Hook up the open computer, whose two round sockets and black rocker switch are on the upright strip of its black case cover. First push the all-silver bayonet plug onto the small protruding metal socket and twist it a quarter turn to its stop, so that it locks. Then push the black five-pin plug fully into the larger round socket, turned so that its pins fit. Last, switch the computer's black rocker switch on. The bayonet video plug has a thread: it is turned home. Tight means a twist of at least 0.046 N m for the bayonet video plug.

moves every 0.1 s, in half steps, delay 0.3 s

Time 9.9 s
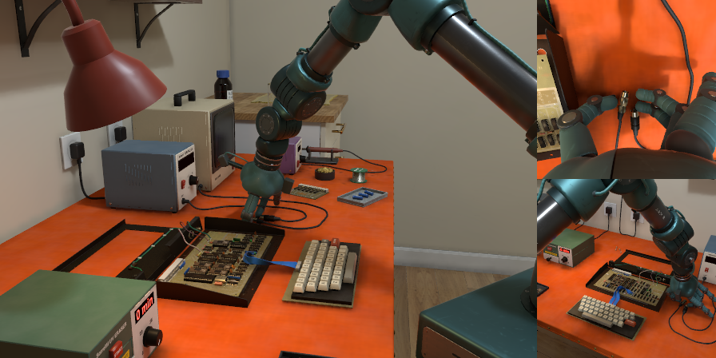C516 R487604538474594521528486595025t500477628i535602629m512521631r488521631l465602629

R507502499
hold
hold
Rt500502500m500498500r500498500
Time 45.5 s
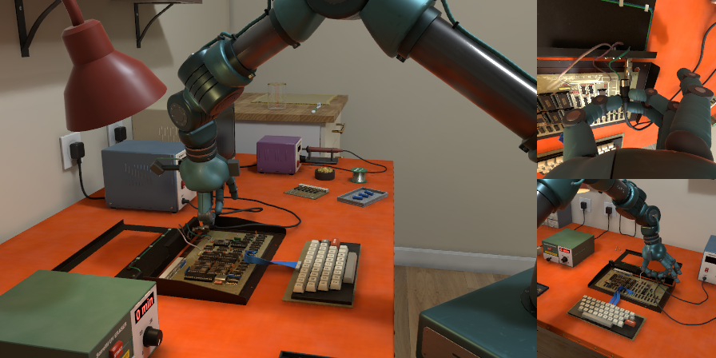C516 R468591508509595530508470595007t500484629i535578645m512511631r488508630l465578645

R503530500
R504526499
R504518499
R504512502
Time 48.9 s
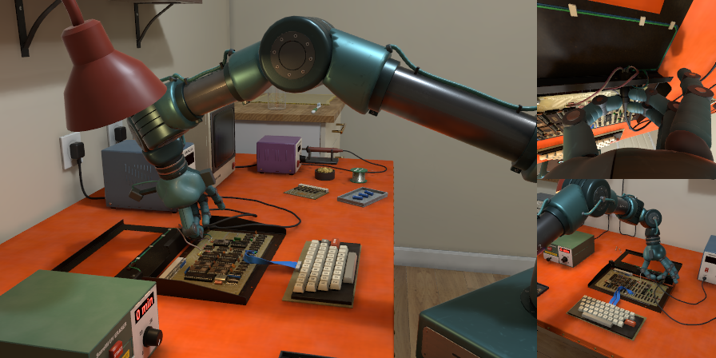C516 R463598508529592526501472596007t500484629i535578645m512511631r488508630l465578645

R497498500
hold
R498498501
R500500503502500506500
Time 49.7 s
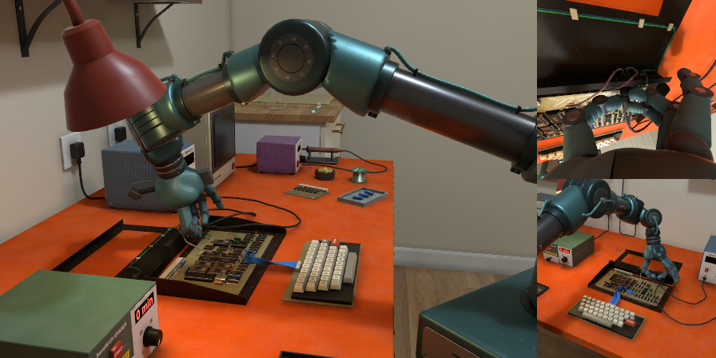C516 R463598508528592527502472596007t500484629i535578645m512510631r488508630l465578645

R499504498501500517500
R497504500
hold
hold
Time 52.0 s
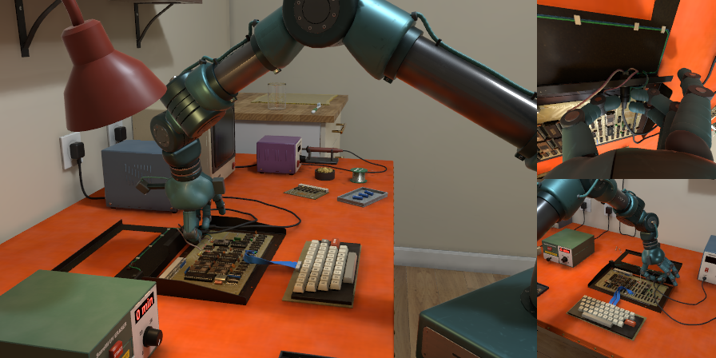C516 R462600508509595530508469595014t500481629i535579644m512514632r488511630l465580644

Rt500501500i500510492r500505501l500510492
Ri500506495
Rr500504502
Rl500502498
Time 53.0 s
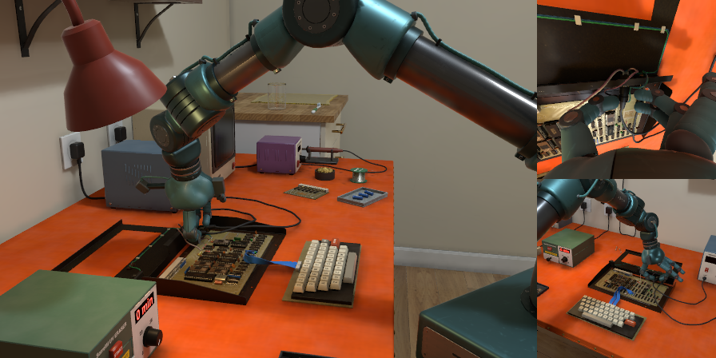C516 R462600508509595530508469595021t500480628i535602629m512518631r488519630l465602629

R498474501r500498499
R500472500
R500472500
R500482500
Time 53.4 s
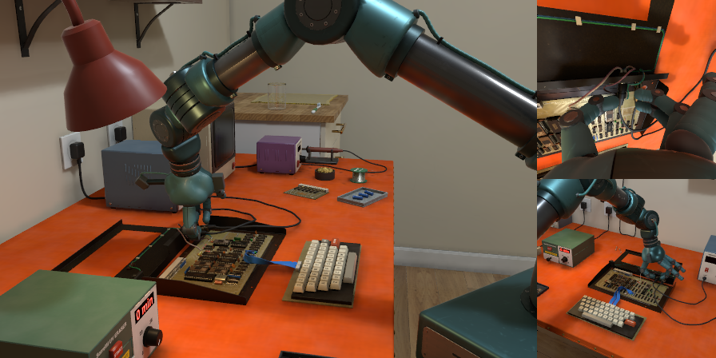C516 R462597508509595530508469595022t500480628i535602629m512518631r488521632l465602629

Rr500499499
hold
hold
R498492501500516503500t500496500m500504500r500503500
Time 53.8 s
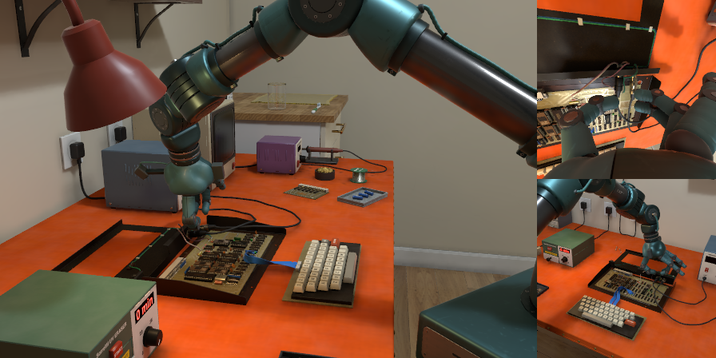C516 R462593508509595530508469595021t500480628i535602629m512518631r488519631l465602629

R496486501501530507500t500493500m500507500r500507500
R493482501502536509500t500489501m500510500r500510500
R493482501501536507500t500488501m500511500r500511500
R493482501501538507500
R496486501501538507500m500504500
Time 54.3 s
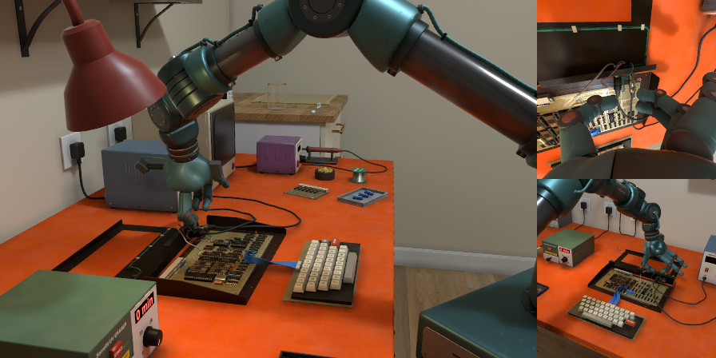C516 R462591508510595529522469593029t500476629i535602629m512523631r488523630l465602629

R496494501502536509500
R498500501502536509500t500498499
R497504500501536507500
R497504500501536507500
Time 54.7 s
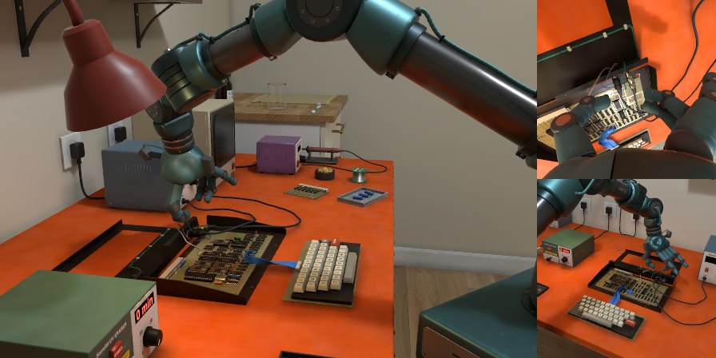C516 R460587508512595527547470583047t500467629i535602629m512532631r488532631l465602629

R498504501501538507500
R498504501502538509500
R498506501502536509500
R497504500501536507500
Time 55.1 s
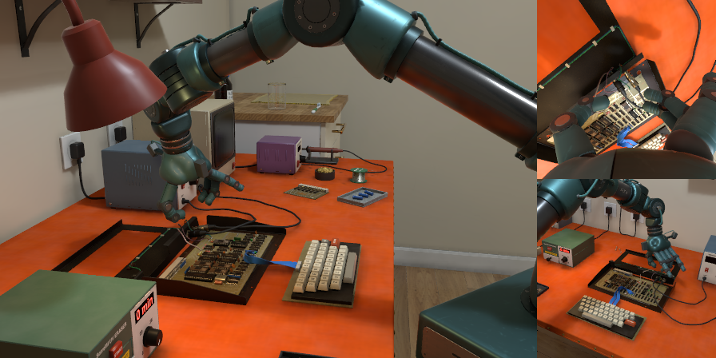C516 R460588508514596525569473567048t500466628i535602629m512532631r488532631l465602629

R498504501501536507500
R498504501502536509500
R498502501501536510500
R498502501499536508500
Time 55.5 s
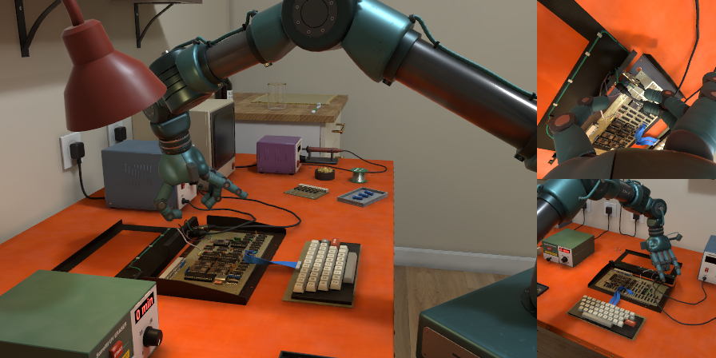C516 R459589508515596522586477546048t500466628i535602629m512532631r488532631l465602629

R498504501501536507500
R499504498501536507500
R497504500502538509500
R498504501502536509500
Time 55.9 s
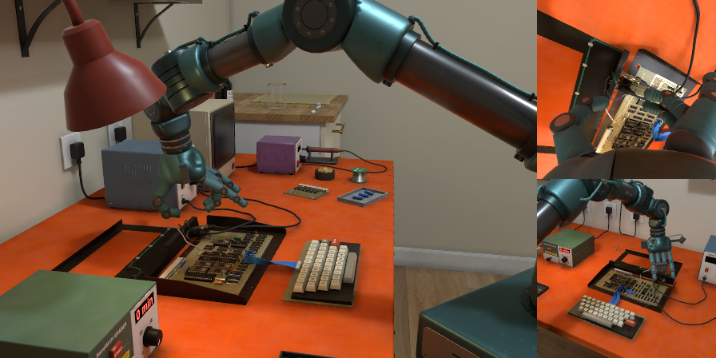C516 R459590509514597519596482521048t500466628i535602629m512532631r488532631l465602629

R498504501501532507500
R498502501500528506500
R500502500500520506500
R500502500501514504500
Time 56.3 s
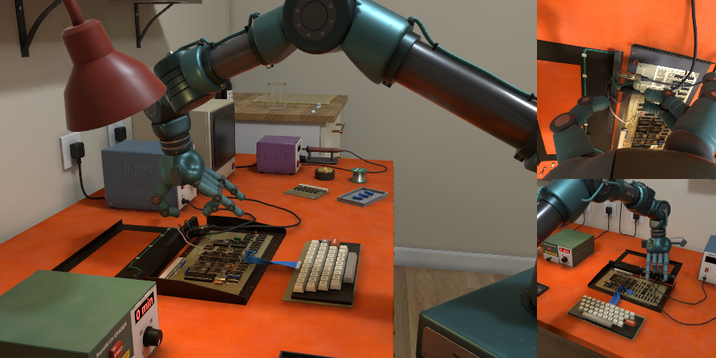C516 R459591509513598517599488495048t500466628i535602629m512532631r488532631l465602629

R500500500501508502500
hold
hold
hold
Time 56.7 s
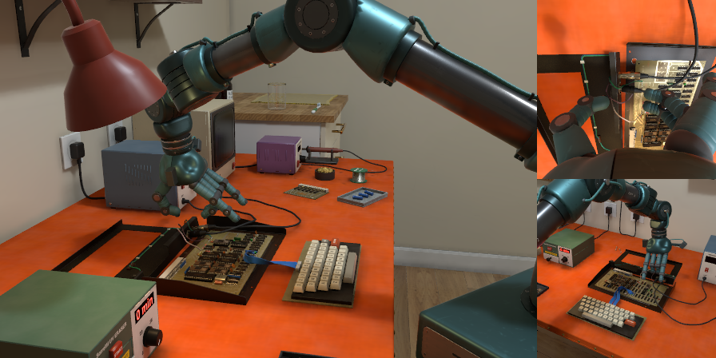C516 R459591509512598515598491481048t500466628i535602629m512532631r488532631l465602629

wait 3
R500508500
R500514500
R497522500
R497526500
R499530498
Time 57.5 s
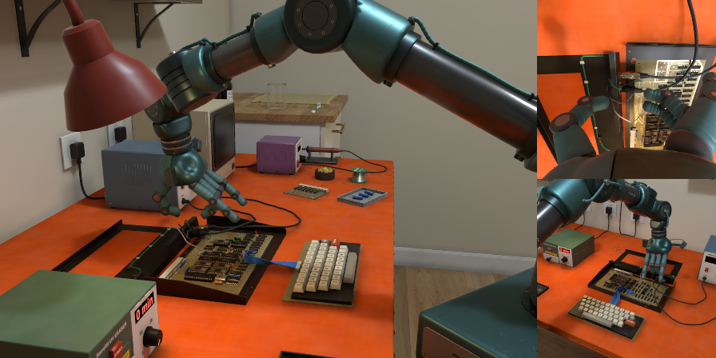C516 R459591509512598515598491481048t500466628i535602629m512532631r488532631l465602629

R500528500
R500526500
R500522500
R500518500t500500501
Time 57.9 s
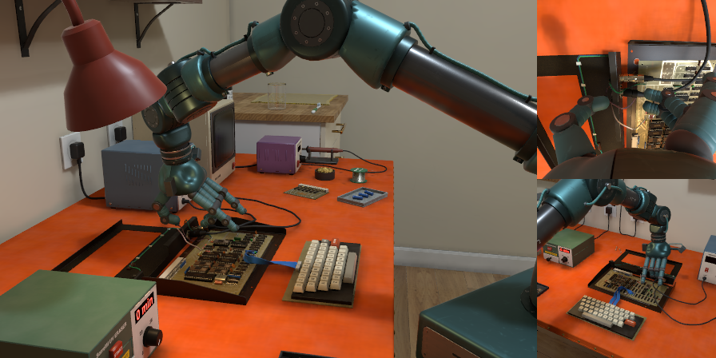C516 R458596509512598515598491481048t500466628i535602629m512532631r488532631l465602629

R500514500
hold
hold
hold
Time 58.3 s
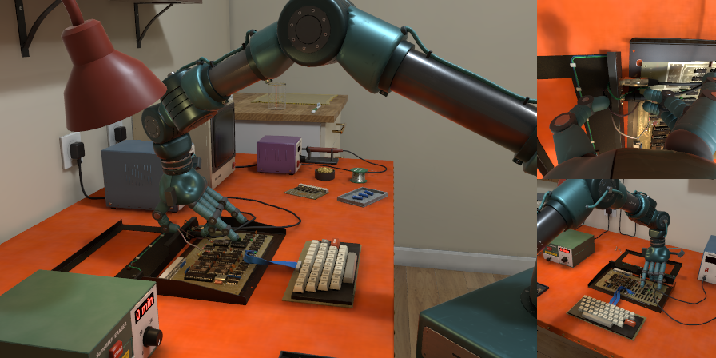C516 R458601508512598515598491481048t500466628i535602629m512532631r488532631l465602629

Rt500503500m500496500r500497500
Rt500504500m500495500r500495500
Rt500504500m500495500r500495500
Rt500504500m500495500r500495500
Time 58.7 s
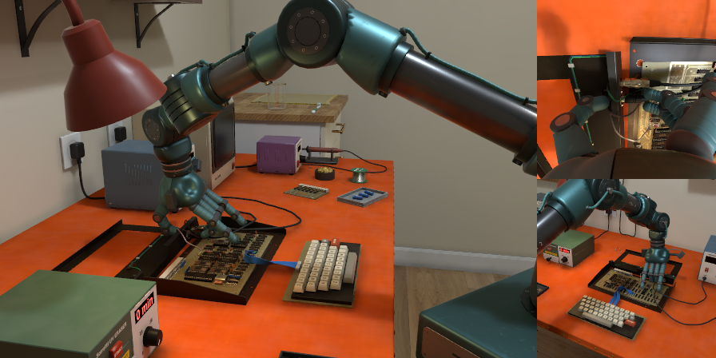C516 R458602508512598515598491481048t500466629i535602629m512532631r488532631l465602629

Rt500506500m500495500r500495500
Rm500495500r500495500
Rm500501500r500495500
Rt500500499r500495500
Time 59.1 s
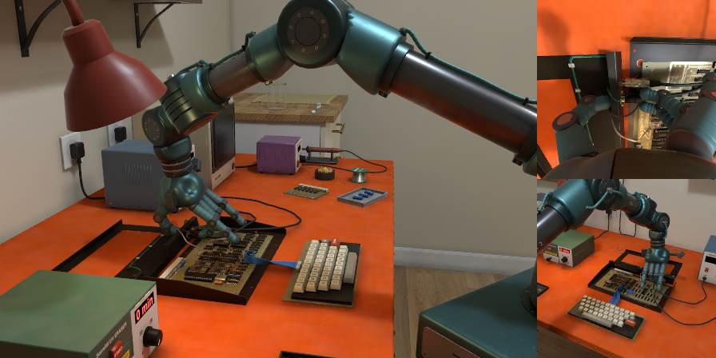C516 R458602508512598515598491481039t500469629i535602629m512526631r488526631l465602629

Rm500499500r500499500
Rt500503498i500500501m500496499r500498499l500499501
Rt500506498i500497503m500494498r500496498l500495504
Rt500504499i500494505m500496499r500497499l500494505
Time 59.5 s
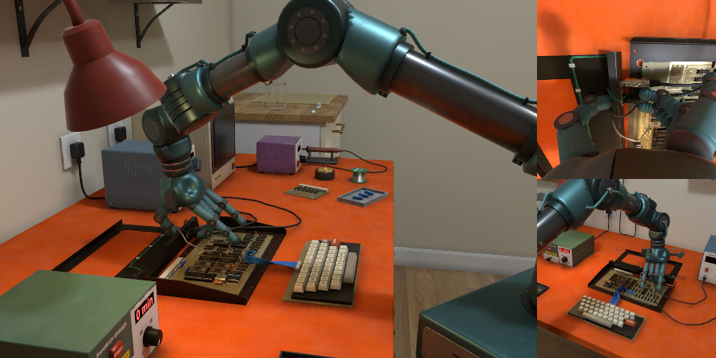C516 R458602508512598515598491481036t500470629i535602629m512525631r488523631l465602629

Ri500494505l500494505
Rt500505498i500494505m500496499r500497499l500494505
Rt500506498i500494505r500496499l500493505
Ri500493505m500495499l500493505
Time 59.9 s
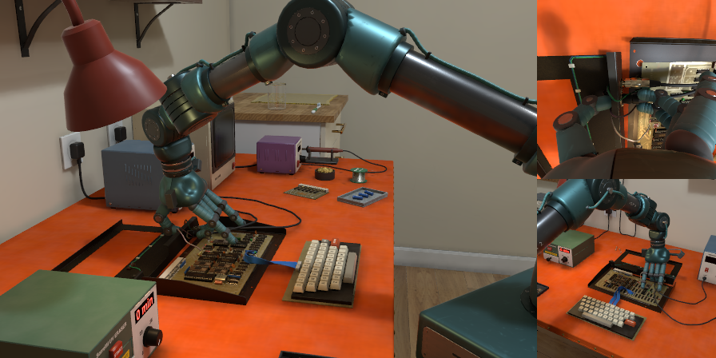C516 R458602509512598515598491481034t500471629i535599632m512523630r488522630l465598633

Rt500506498i500493504r500496499l500493504
Rt500507498i500493504r500495499l500493504
Rt500508497i500493504m500494498r500495498l500493504
Rt500509497i500493504r500494498l500493504
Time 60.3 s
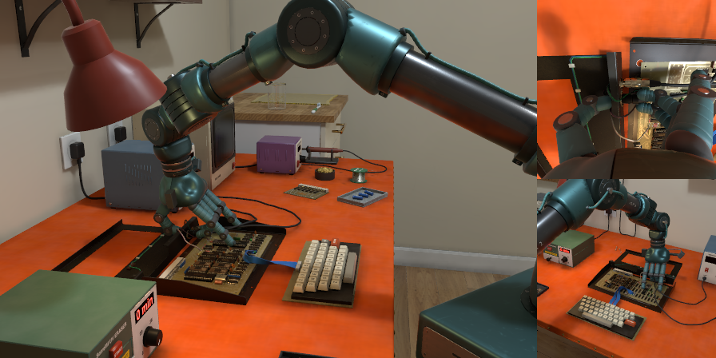C516 R458602508512598515598491481033t500471629i535591638m512522630r488522630l465593637

Ri500493503m500493498l500495503
Rt500508497i500499500m500495498r500496498l500496502
Rt500504498i500511493m500499499r500501499l500504497
Rt500501499i500517490m500504500r500505500l500507496
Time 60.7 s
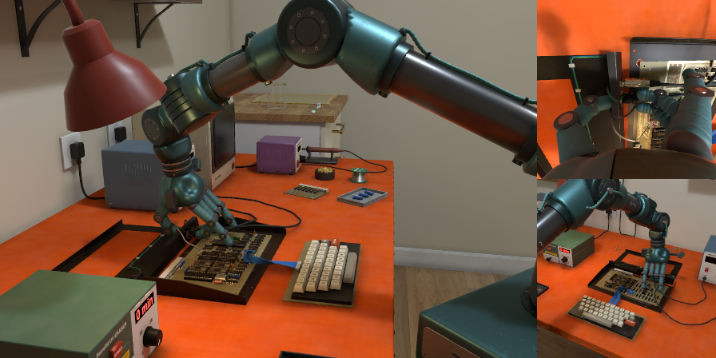C516 R458602508512598515598491481032t500471629i535583643m512522631r488521630l465590638

Rt500500499i500515491m500504500r500506500l500507495
Ri500511492m500504500r500505501l500508493
Ri500507494m500504500r500504500
Rr500501500l500507494
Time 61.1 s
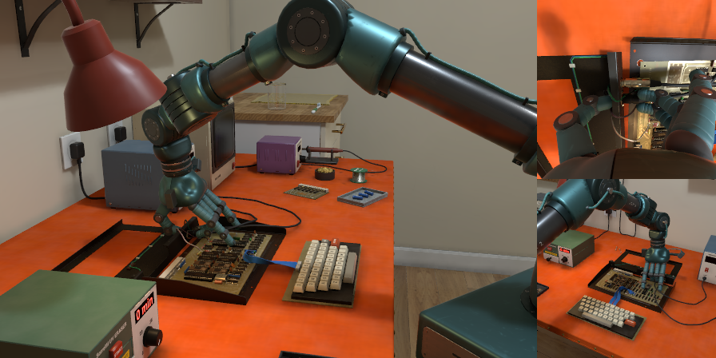C516 R458602509512598515598491481034t500472629i535594636m512524630r488523630l465596634

Rt500499500i500504496m500503501
Ri500505495l500504496
Ri500505495
hold
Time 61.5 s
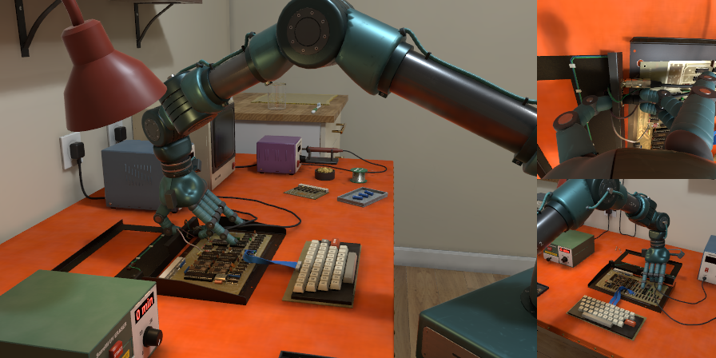C516 R458602509512598515598491481037t500471628i535600632m512526630r488527630l465600632

Ri500505494
Ri500506494
R500496500i500506493
R500486500i500506493
R500470500i500506493
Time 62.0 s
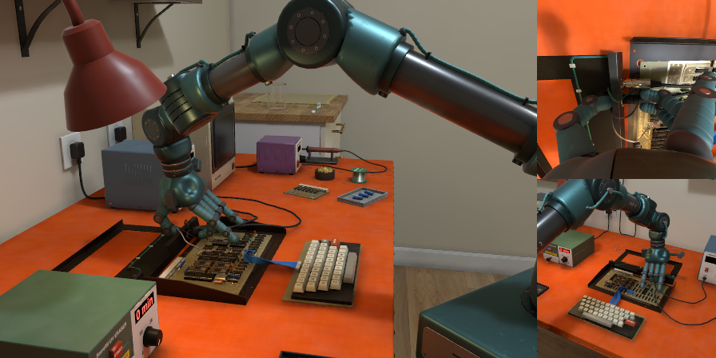C516 R458602508512598515598491481038t500471628i535601631m512527631r488527630l465602629

R502456499500496500500i500506492m500499500
R502452496501488502500i500506492
R502462493503478503500i500506492
R502476490504470505500t500501500i500502498
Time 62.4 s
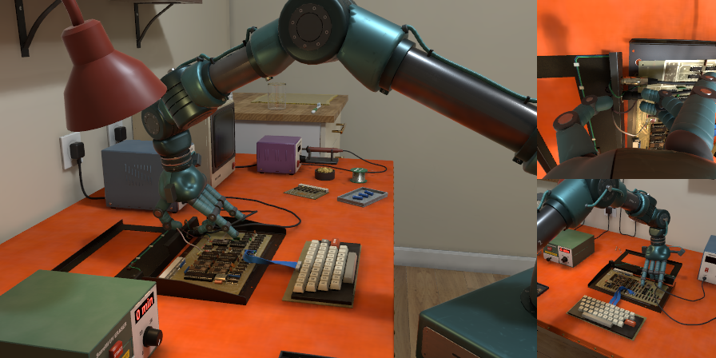C516 R458598509512598515598491481039t500471628i535602630m512528631r488527630l465602629

R504484489502466506500i500499500
R504484489502466506500i500499501
R502484490504466505500
R502484490504466505500
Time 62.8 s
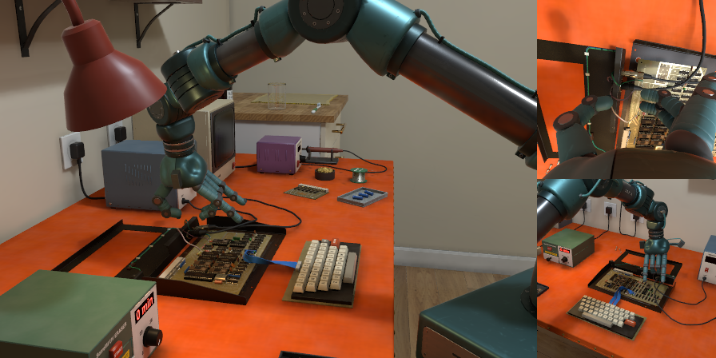C516 R458591507507598519600494498038t500471628i535603628m512527631r488527630l465602629

R504486489504464505500
R505484491504466505500
R504484489504466505500
R502486490502466506500i500502498
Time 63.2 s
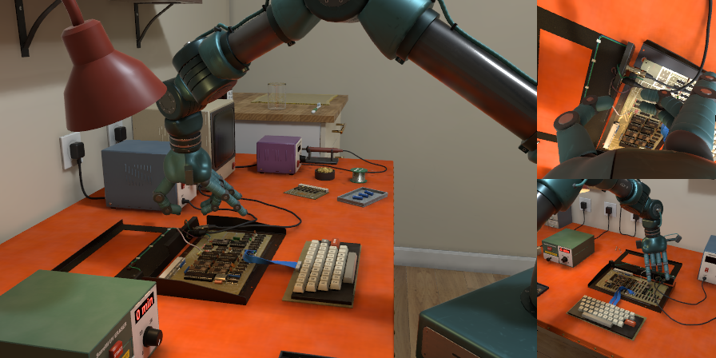C516 R459588505498598522597497522038t500471628i535601631m512527631r488527630l465603629

R502486490502464506500
R504488492504470505500
R503490495503482503500
hold
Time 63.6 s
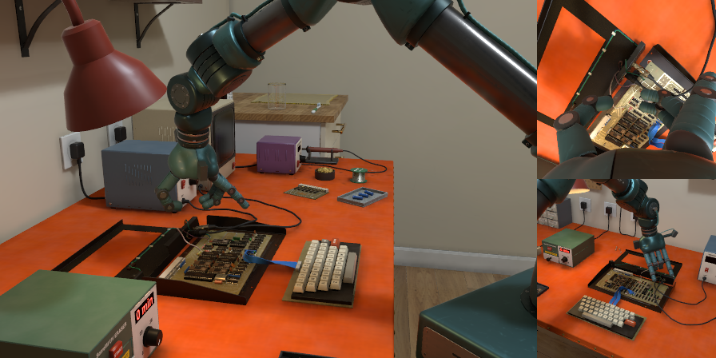C516 R459585503489597523589499546038t500471628i535601631m512527631r488527630l465603629

Ri500503497
hold
hold
Rt500497504m500502503r500503504
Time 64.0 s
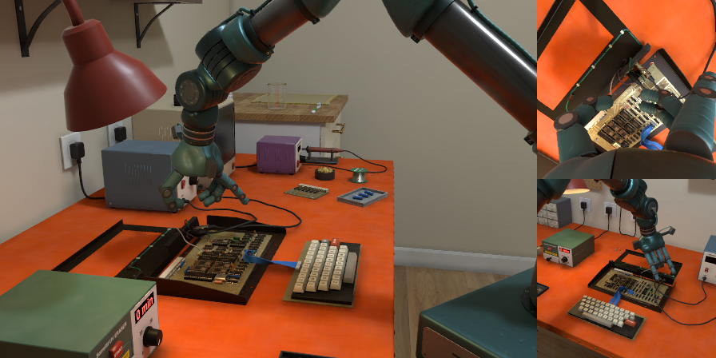C516 R460583502485596523583500556038t500471628i535601631m512527631r488527630l465603629

Rt500485513m500514511r500514512
Rt500468518m500532516r500532517
Rt500460513m500540512r500540512
Rt500466505m500527505r500527505
Rm500515500r500516499
Rt500489498m500506499
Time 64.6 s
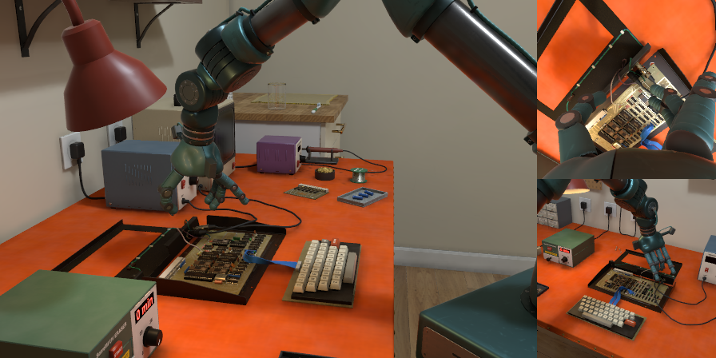C516 R460583502485596523583500556080t500453644i535601631m512550646r488551646l465603629

Rr500503499
Rt500499499i500502498r500500499
R499500496500494500500t500504500m500497500r500496500
R497498490500486500500t500507500m500493500r500493500
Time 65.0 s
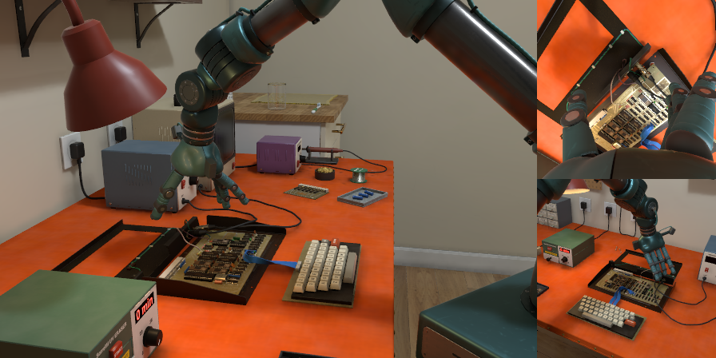C516 R460583502485596523583500556126t500425645i535601631m512573647r488574647l465603629

R493496482500474500500t500509499m500490500r500491500
R492496475501466502500t500509499m500490500r500490500
R492496472500462503500t500508499m500490499r500490499
R492494472500462503500t500507499m500490499r500489499
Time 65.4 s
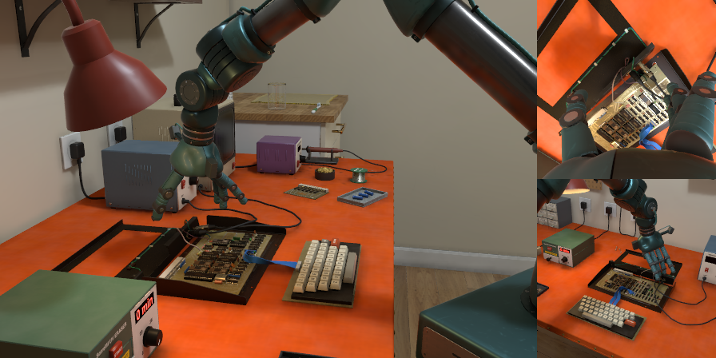C516 R459583500483596522579500561120t500430646i535600631m512568647r488568647l465603629

R492494472500460500500t500507499m500490499r500489499
R492494472500460500500t500507499m500490500r500490500
R491496474500460503500t500507499m500489500r500489500
R491494474500462503500t500508499m500489500r500489500
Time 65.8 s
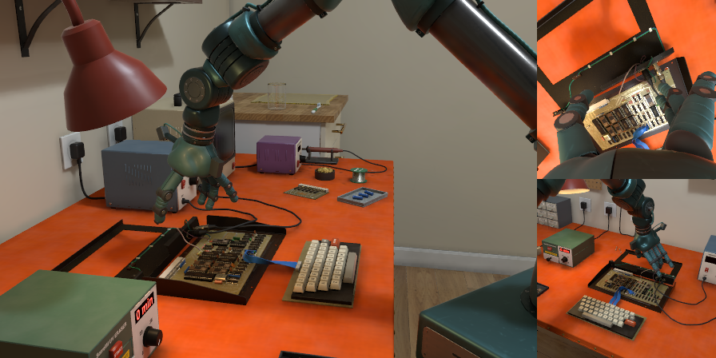C516 R457582495477596516560501580098t500439645i535600632m512554647r488554646l465603629

R492496472501462502500t500509500m500489500r500488500
R492496472500462500500t500510500m500489500r500489500
R492496472498460501500t500511500m500488500r500488500
R491494474500462503500t500511500m500488500r500489500
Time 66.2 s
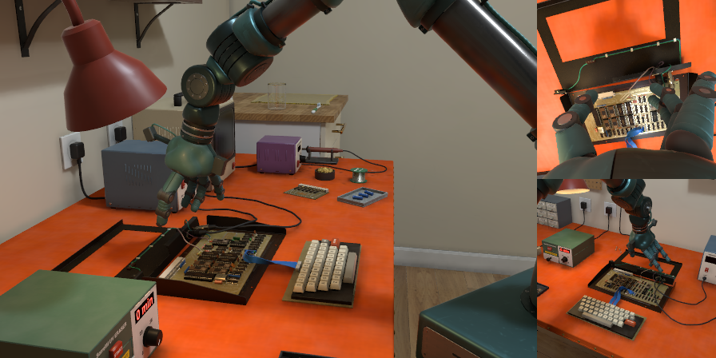C516 R455581489472596510535501594077t500446644i535600632m512542646r488541646l465603629

R491498474501462502500t500510500m500495500r500495500
R491500474502462499500t500510500m500495500r500496500
R491504474500460497500t500511500
R491506474500460497500t500512500r500498500
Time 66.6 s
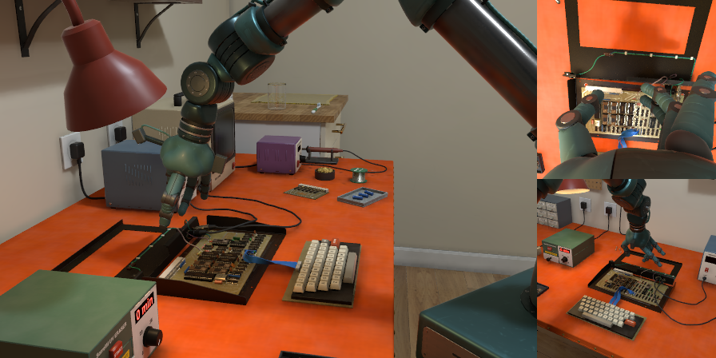C516 R454580483469595502507500600054t500456644i535600632m512528647r488528646l465603629

R488508473502462499500t500501500
R490506472502462499500t500504499i500501499m500496499r500495499l500498502
R490506472502460499500t500502500i500503498m500500501r500499500l500500501
R491506474500462497500t500505500m500501500
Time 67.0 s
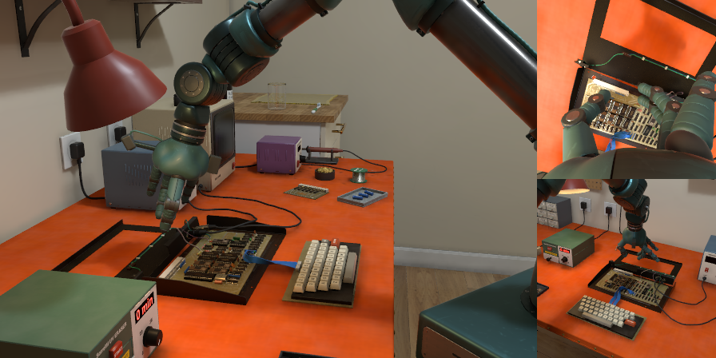C516 R452581477472596494478499598041t500467645i535600632m512525647r488526646l465603629

R491506474500462497500t500505500r500502501
R491506474502462499500t500501500m500499500r500500501
R491506474502460499500t500504499i500498502m500496499r500496499l500499500
R488506473503460497500t500502500i500501500m500501500r500501500l500502498
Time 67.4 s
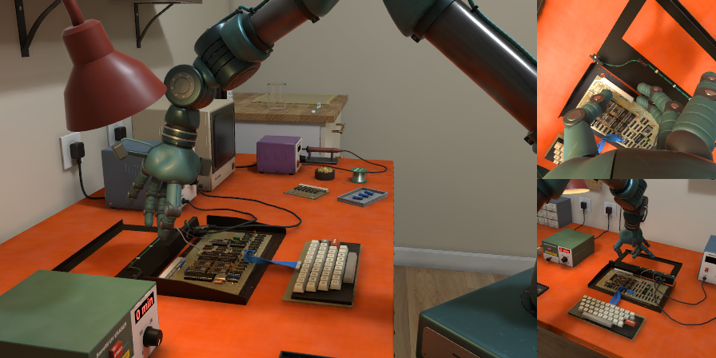C516 R450582472476596488452499588037t500469644i535601630m512525647r488524646l465602630

R490508472502462496500t500502500m500501500r500501500l500504497
R490506472500462497500l500503498
R490508472502460499500r500501500l500503497
R490506472502460499500m500501500l500501499
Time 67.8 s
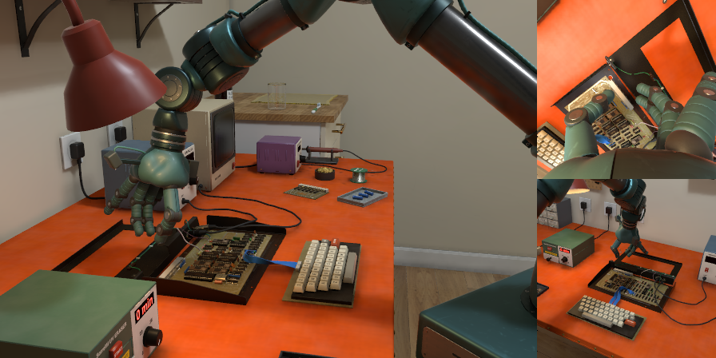C516 R448583466481597484429498571034t500472644i535602629m512524646r488523646l465599632

R490506472502462499500l500502498
R491506474502462496500
R491506474503466497500
R490506479502470499500
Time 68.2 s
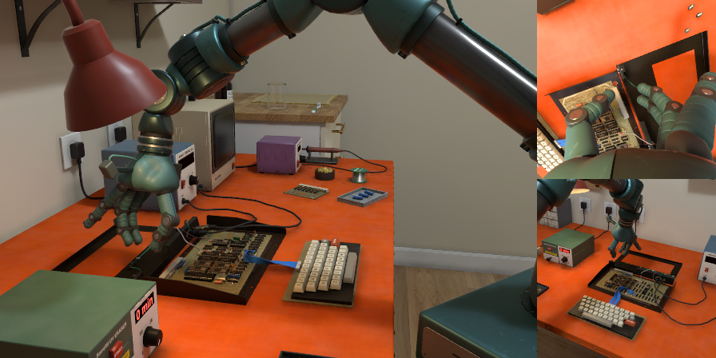C516 R446584460488597480412499548034t500472644i535602630m512525646r488525646l465601631

R493504482500476500500
R495502488499482498500
R496500493502490499500
R499502498502496499500
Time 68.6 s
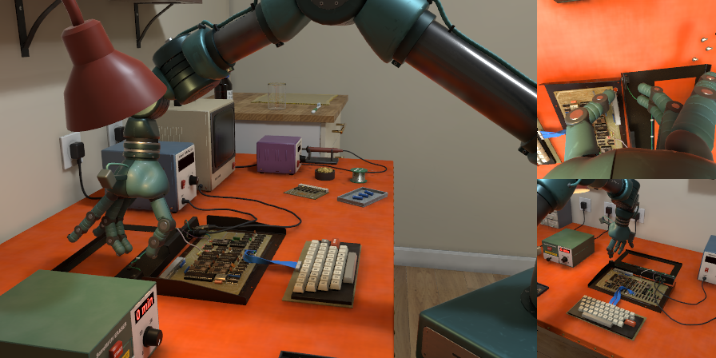C516 R444586455494598479403500526034t500472644i535602630m512525646r488525646l465601631

hold
hold
hold
hold
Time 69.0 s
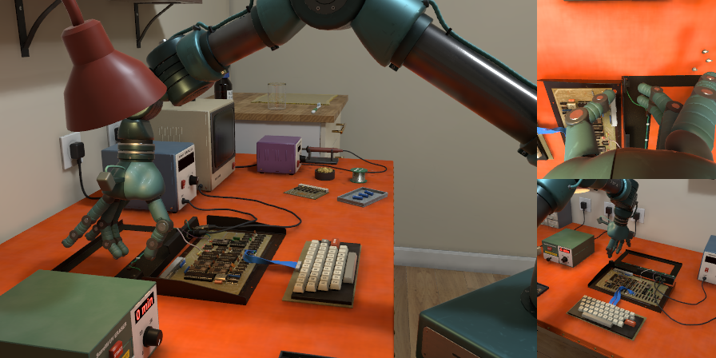C516 R443586454496598479402500519034t500472644i535602630m512525646r488525646l465601631

hold
R501508502
R505518503
R508530506
R508536509
R505542506
R503540500
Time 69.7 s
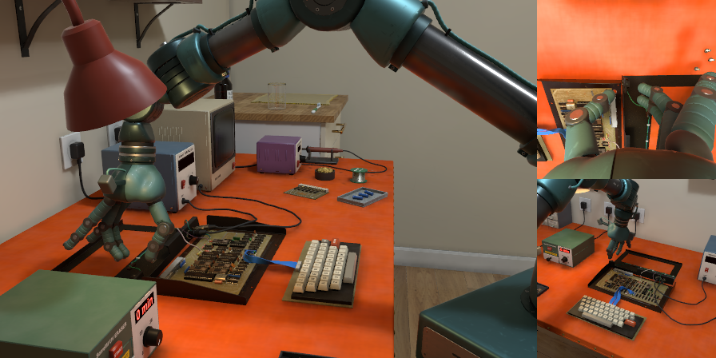C516 R444588454496598479402500519034t500472644i535602630m512525646r488525646l465601631

R499530493
R495520488
R493510485
R494504487
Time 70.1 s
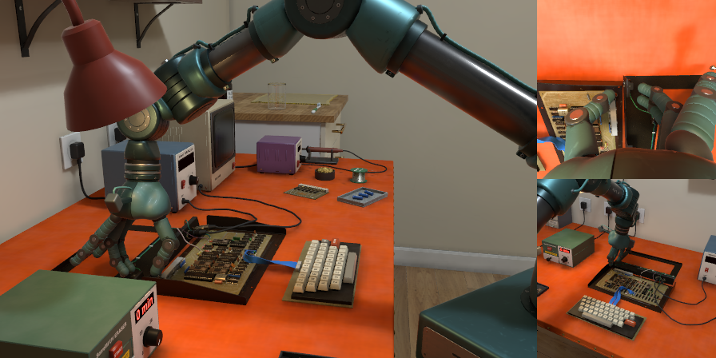C516 R445596455496598479402501519034t500473644i535602630m512525646r488525646l465601631

R495500488
hold
hold
hold
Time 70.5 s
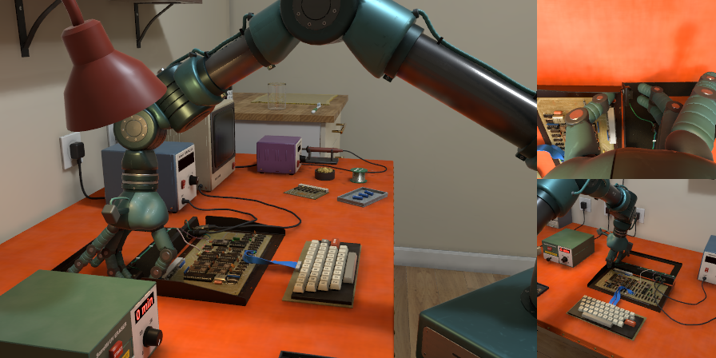C516 R444598453497598479402501519035t500472644i535602630m512525646r488525646l465601631

hold
Rt500503500m500497500r500497500l500502498
Rt500505500m500495500r500495500
hold
Rt500505500m500495500r500495500
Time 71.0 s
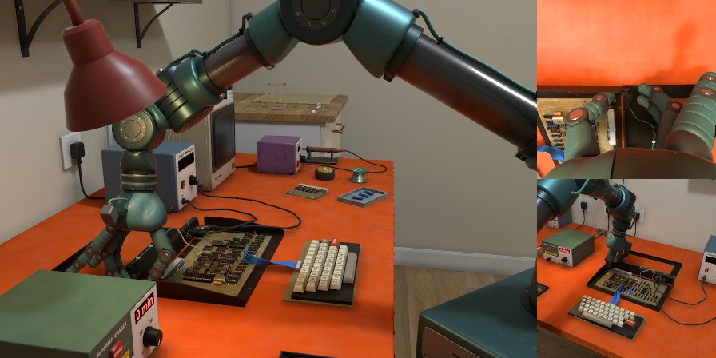C516 R444598452497598479402501519035t500472644i535602630m512525646r488525646l465601631

Rt500505500m500495500r500495500
Rt500505500m500495500r500495500
Rt500505500m500495500r500495500
Rt500505500m500495500r500495500
